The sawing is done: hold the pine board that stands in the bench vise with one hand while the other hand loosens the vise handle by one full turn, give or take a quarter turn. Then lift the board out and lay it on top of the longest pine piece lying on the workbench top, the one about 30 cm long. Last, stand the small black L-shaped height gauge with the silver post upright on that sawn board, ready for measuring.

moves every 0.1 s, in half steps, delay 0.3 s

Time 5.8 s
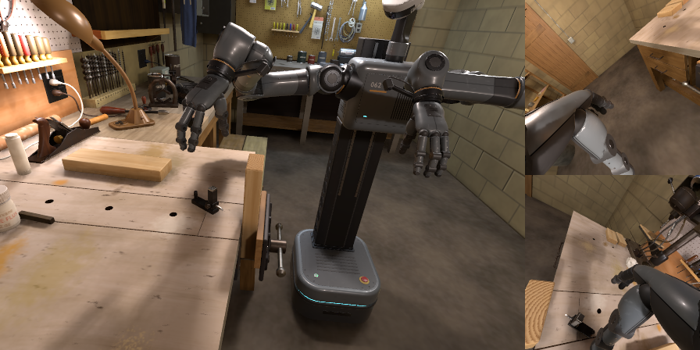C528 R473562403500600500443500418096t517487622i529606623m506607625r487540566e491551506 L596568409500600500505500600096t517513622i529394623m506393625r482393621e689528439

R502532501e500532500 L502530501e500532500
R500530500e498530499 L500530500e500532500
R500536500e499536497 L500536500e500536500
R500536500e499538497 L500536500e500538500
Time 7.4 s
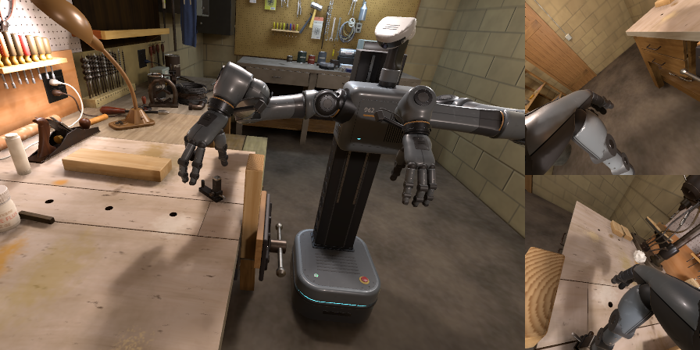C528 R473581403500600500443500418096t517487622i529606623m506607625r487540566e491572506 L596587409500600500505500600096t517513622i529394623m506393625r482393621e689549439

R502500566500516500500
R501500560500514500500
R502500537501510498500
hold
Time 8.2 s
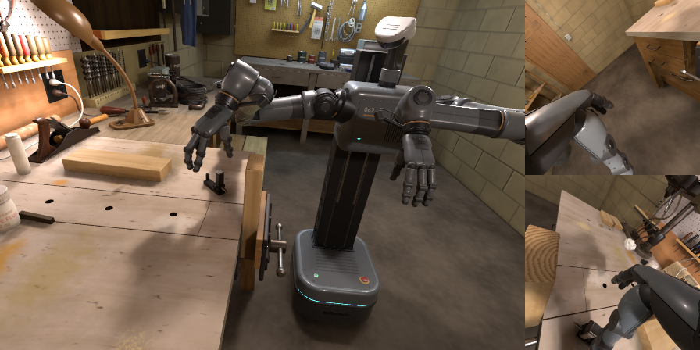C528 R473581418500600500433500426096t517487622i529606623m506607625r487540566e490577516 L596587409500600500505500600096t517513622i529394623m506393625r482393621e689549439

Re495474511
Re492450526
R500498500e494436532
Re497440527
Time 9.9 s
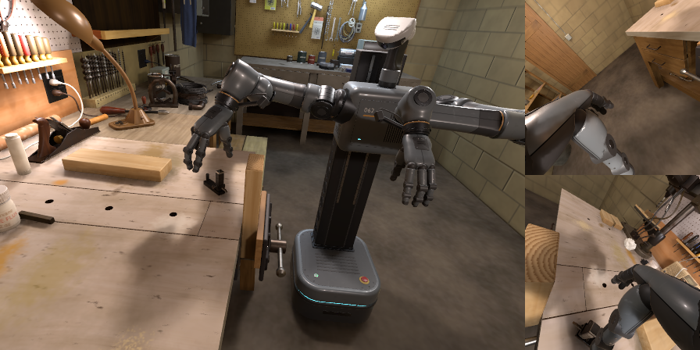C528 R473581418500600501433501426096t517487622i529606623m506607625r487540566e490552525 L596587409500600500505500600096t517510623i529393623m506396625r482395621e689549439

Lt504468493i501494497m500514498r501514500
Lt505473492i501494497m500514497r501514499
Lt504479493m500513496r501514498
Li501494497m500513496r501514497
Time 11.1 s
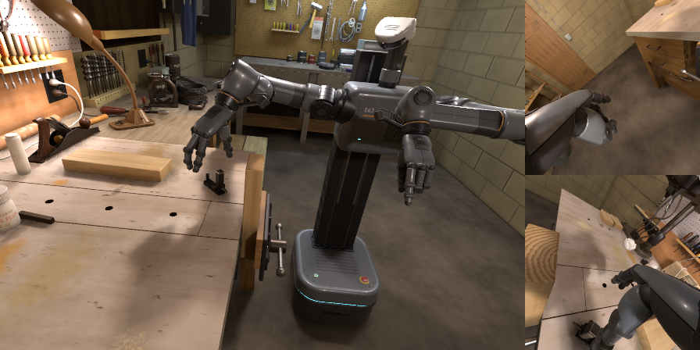C528 R473581418500600500433500426096t517487622i529606623m506607625r487540566e490552526 L596587409500600500505500600015t521443615i531378615m506447613r487448616e689549439

R508510484487484470500 L458548499495524511500i501495496m500508491r501509491
R508512484488484471500 L456548497495526511500i501495496m500508491r501509491
R508512484488482471500 L456550495495526511500i501495496m500507491r501508490
R510512485486482470500 L456550497495526511500i501495496m500507490r500507490e491532499
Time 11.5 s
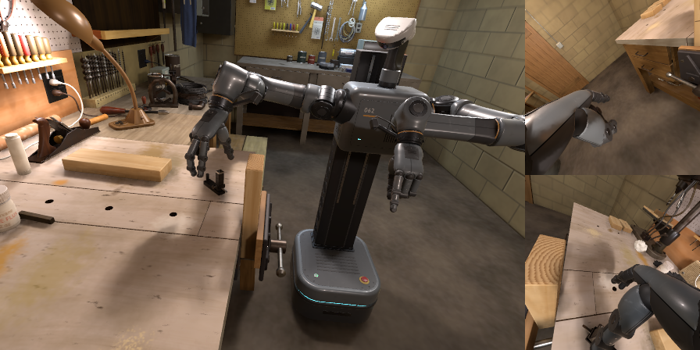C528 R476583415517598494441505420096t517487622i529606623m506607625r487540566e490554527 L589594408495600499518502598011t521444616i531376614m506457604r488462606e688554438

R511512483486484470500 L456550497495526511500i501495496m500506490r500506490e493532500
R508514484486484470500 L456550497497526512500i501495496m500506490r500504492e494536501
R508514484486482470500 L456552495497526512500t499499499i501495496m500505490r500502493e492540502
R509512482488482471500 L456548495495526511500t500498499i501495496m500504490r500500495
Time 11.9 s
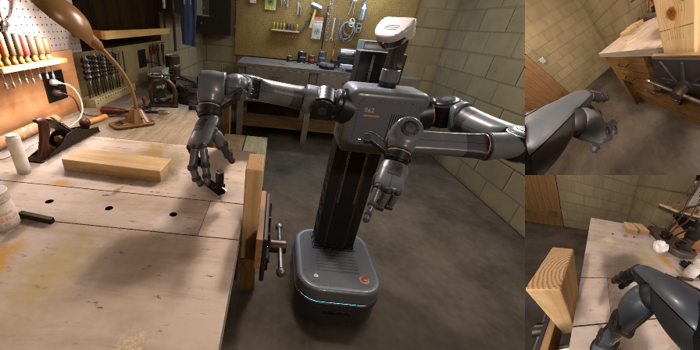C528 R478585411540591489454510412096t517487622i529606623m506607625r487540566e490556526 L579605407487599497537507593009t522444616i531373612m506464596r489473594e687562438

R509514482488484471500 L456550495495526511500t500497498i501495495m500503491r500500496
R509514482486484470500 L456550495497526512500t500497498i501495496m500502493r500499496
R511516483486482470500 L456550495497526512500i501495495m500501493r500499496
R512516482488482471500 L457550496495526511500r500499496
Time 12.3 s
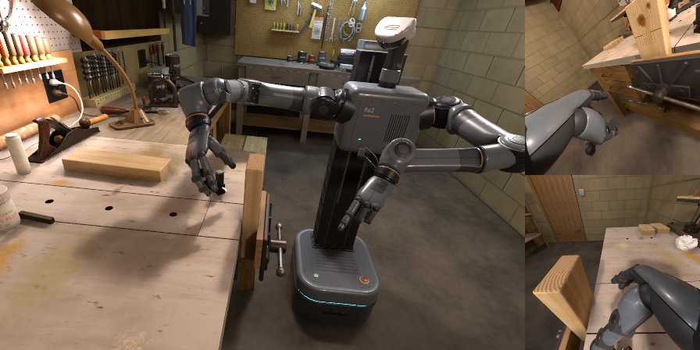C528 R481588407561578488468510406096t517487622i529606623m506607625r487540566e489559521 L569616407478598498554514583009t522444615i532369609m506469587r489477584e684570438

R512514482488484471500 L459548497495524511500t499498498i501496495m500501493r500499496
R511514483490484472500 L462542496498522511500i501495494m500500494r500499496
R510512485492486476500 L469536496497518508500i501495494m500500494r500499496
R508508488493490481500 L476526496497514508500m500500494r500499496
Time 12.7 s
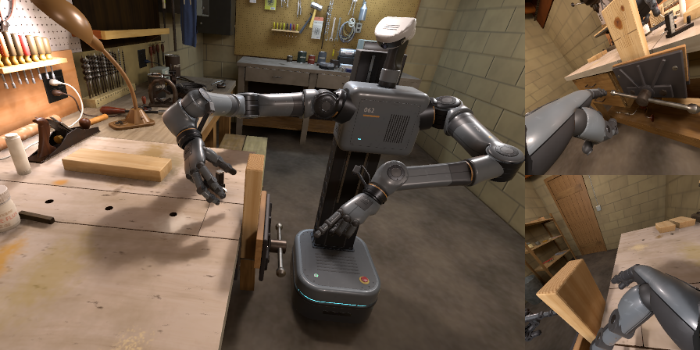C528 R484590404579561490483506402096t517487622i529606623m506607625r487540566e490571512 L559627406470596500568521570010t522442614i533363603m506469582r489476579e679578439

R506504494 L487514498m500500494r500498496
Lm500500494r500498497
R501498503500500500500 Lm500499495r500498497
Lm500499495r500498497
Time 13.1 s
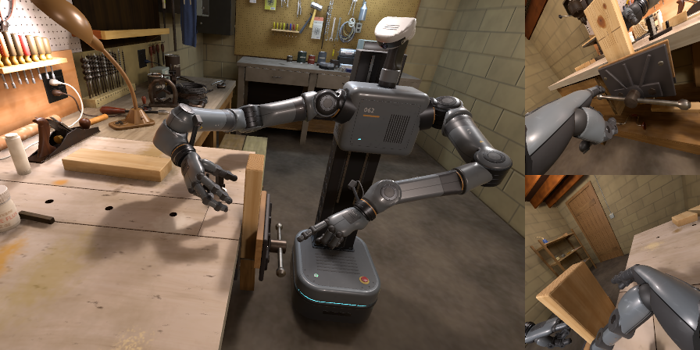C528 R486592400589545495494501400096t517487622i529606623m506607625r487540566e493579501 L551635405465593503576527559012t522441613i533358597m506468579r488474574e673582440

Lm500499495r500498497
Lt499500500m500500494r500498497
Lm500499494r500498497
Lr500498497
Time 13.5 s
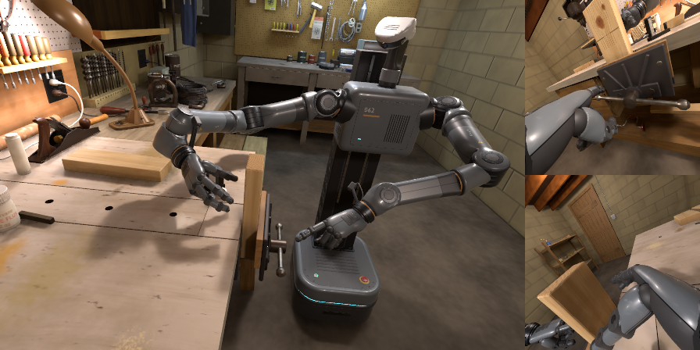C528 R487592400590544496495501400096t517487622i529606623m506607625r487540566e493579501 L551635405464593503576528559012t522441612i533357597m506467577r488472569e673583440

R499498502 Lm500499495r500498497
Lm500499495r500497497
Lm500499495r500497497
Lm500499495r500497498
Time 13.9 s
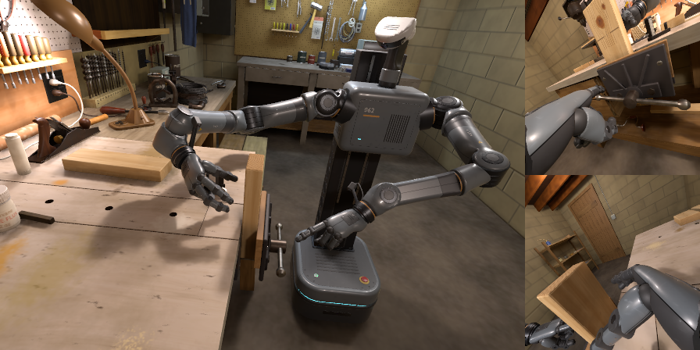C528 R487592400590544496495501400096t517487622i529606623m506607625r487540566e493579501 L551635405464593503576528559013t523440612i533357597m506465575r488469565e673583440

Lm500499495r500497498
R507508500 L492504495m500498496r500497498e488492497
R517522499 L474514488m500498496
R523528498 L464520481m500498497
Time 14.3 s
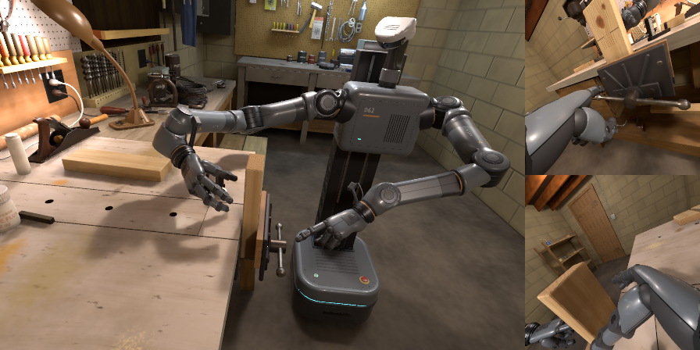C528 R486592400590544496495501400096t517487622i529606623m506607625r487540566e493579501 L551635405464593503576527559014t522441612i533357597m506464570r487465561e673583440

R526528498 L460522481m500498497
R526522498498498499500 L464520481
R524516499 L469520482
R520510499 L473520482
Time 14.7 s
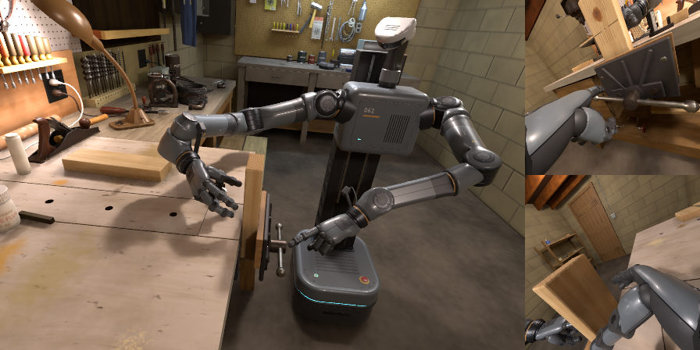C528 R490596400590544496495501400096t517487622i529606623m506607625r487540566e493582503 L545639402464593503576527559015t522441612i533357597m506461566r487462560e667582440

R519508496 L478518483
R515504495e498496506 L484512487
Re498492503 L493506493
hold
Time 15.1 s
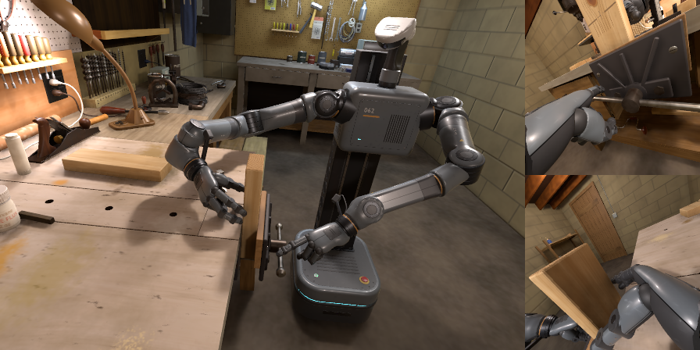C528 R495600400590544496496500400096t517487622i529606623m506607625r487540566e493584505 L538643398464593503576527559016t522441612i533357597m506460565r487462560e657583442

hold
hold
Rt500505501i500496501m500495500
hold
Rt500507502i500496501m500495500
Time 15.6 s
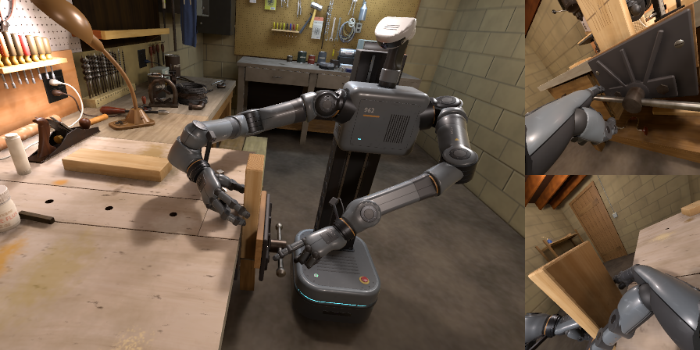C528 R497600399590544496496500400096t517487622i529606623m506607625r487540566e493584505 L536645397464593503576527559016t522441612i533357597m506460565r487462560e653583443

Rt500504501i499494500m500495500
Rt500500501m500495500
Ri500501500m500495500
Rm500495500
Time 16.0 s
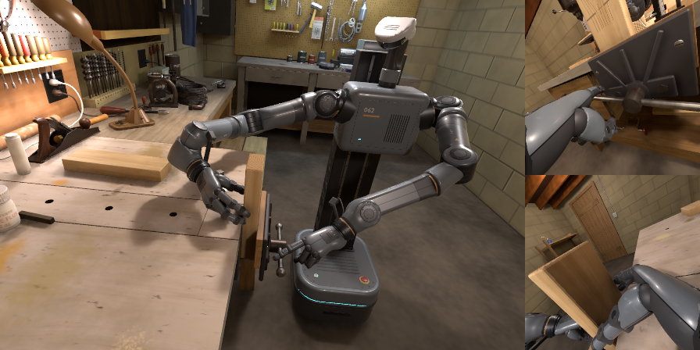C528 R496600399590544496496500400094t517491623i529601625m506602625r487540566e493584505 L536645397464593503576528559016t522441612i533357597m506460565r487462560e653583443

Ri500500501m500499500
Rt500513503i499490501m500494500r500501499
Rt501527504i499484502m500488500r500500497
Rt501537503i499481501m500482499
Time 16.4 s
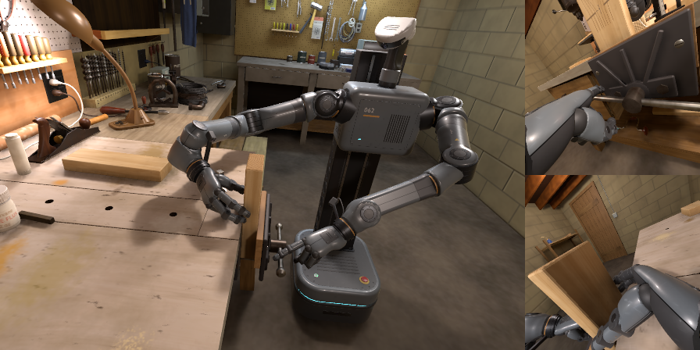C528 R497600399590544496496500400092t517491623i529601625m506597624r487540566e493584505 L536645397464593503576527559016t522441612i533357597m506460565r487462560e653583443

Ri499483501r500500497
Rt502536502i499482501m500481499r500500497
Ri499482501r500500497
Rr500500497
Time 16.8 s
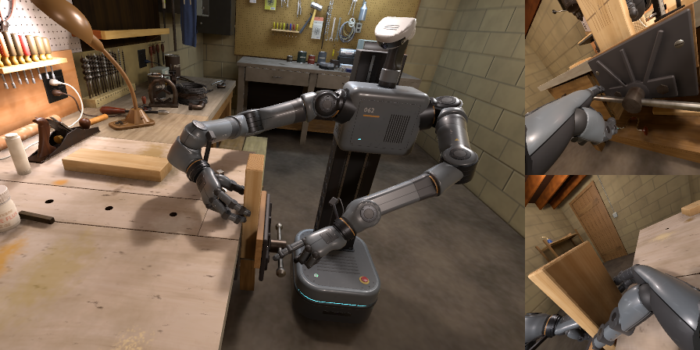C528 R496600399590544497496500400085t516494624i528596625m506596625r487540563e493584505 L536645397464593503576527559016t522441612i533357597m506460565r487462560e653583443

hold
Ri499482501r500501497
Rt501518503i499491501m500490500r500500499
Rt500499500i500500501m500499500r500500501
Ri500501500m500501500
Rt500499500i500501500m500502500
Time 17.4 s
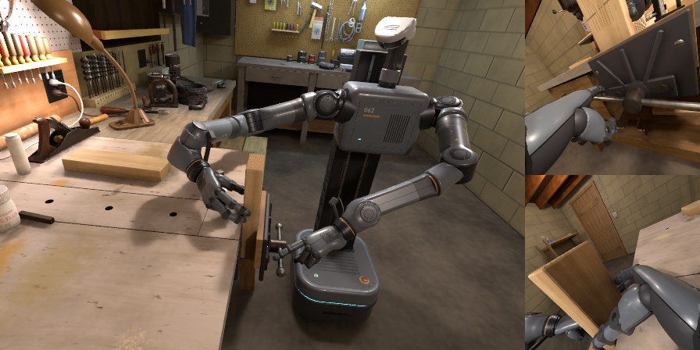C528 R496600399590544497496500400085t516495624i528596625m506596625r487541558e493584505 L536645397464593503576527559016t522441612i533357597m506460565r487462560e653583443

Ri500501500m500502500
Rt500499500m500502500
Rt501497499i501506499m500509500r500500503
Rt501495499i501508498r500500505
Rr500500505
Ri500502500r500500504
